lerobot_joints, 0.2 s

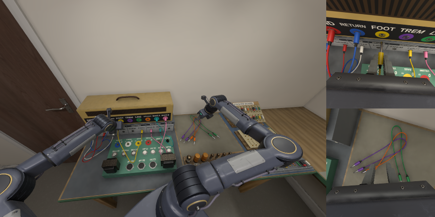R joints 120 54 101 94 -69 69 -9, 289 -626 177, 34 -8 -94, -22 -97 0, 28. L joints -1 72 59 77 -92 58 41, 596 -128 170, 45 -31 -84, -57 -82 0, 13. Torso joints 557. Base. Head -40 41. Camera 37 -57 759, 58 -48 -66, -64 -77 0
{"right_j1.pos": 120.2, "right_j2.pos": 54.3, "right_j3.pos": 100.8, "right_j4.pos": 93.8, "right_j5.pos": -68.8, "right_j6.pos": 68.9, "right_j7.pos": -9.4, "right_grip.pos": 25, "left_j1.pos": -0.7, "left_j2.pos": 72.3, "left_j3.pos": 59.2, "left_j4.pos": 76.7, "left_j5.pos": -92.4, "left_j6.pos": 58.0, "left_j7.pos": 41.1, "left_grip.pos": 11, "t1.pos": 557.0, "forward.pos": 0.0, "left.pos": 0.0, "turn_left.pos": 0.0, "pan.pos": -40.0, "tilt.pos": 41.0}

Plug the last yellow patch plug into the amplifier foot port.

{"right_j1.pos": 120.2, "right_j2.pos": 54.3, "right_j3.pos": 100.7, "right_j4.pos": 93.8, "right_j5.pos": -68.8, "right_j6.pos": 68.9, "right_j7.pos": -9.4, "right_grip.pos": 25, "left_j1.pos": -1.5, "left_j2.pos": 73.1, "left_j3.pos": 59.0, "left_j4.pos": 74.3, "left_j5.pos": -92.0, "left_j6.pos": 58.0, "left_j7.pos": 39.7, "left_grip.pos": 0, "t1.pos": 557.0, "forward.pos": 0.2, "left.pos": -0.1, "turn_left.pos": 0.0, "pan.pos": -40.0, "tilt.pos": 41.0}
